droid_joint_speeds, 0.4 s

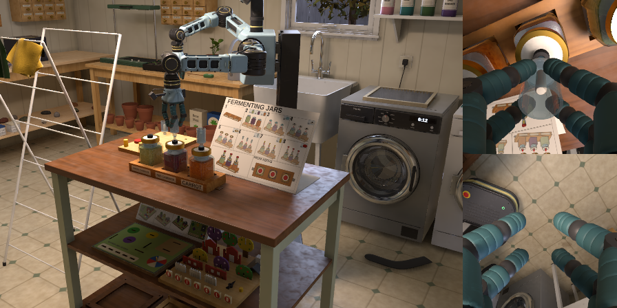R joints -49 133 44 103 -66 72 -72, 475 -251 230, 0 0 -100, 39 -92 0, 22, tips 19 -19 131, 19 19 131, -19 19 131, -19 -19 131. L joints 85 100 -83 87 -90 92 -66, 340 611 213, -1 1 -100, 61 -79 -2, 5, tips 20 10 129, 19 -11 129, -19 -12 129, -19 13 130. Torso joints 752. Base. Camera 25 2218 678, 6 -94 -34, -100 -7 1

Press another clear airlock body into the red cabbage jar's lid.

[0.00, 0.00, 0.00, 0.00, 0.00, 0.00, 0.00, 0.80, 0.000, 0.000, 0.000, 0.000, 0.000, 0.000, 0.000, 0.000, 0.000, 0.000, 0.000, 0.000, -0.03, 0.00, -0.02, 0.00, 0.01, -0.05, 0.00, 1.00, 0.000, 0.000, 0.000, 0.000, 0.000, 0.000, 0.000, 0.000, 0.000, 0.000, 0.000, 0.000, 0.000, 0.000, 0.000, 0.000]
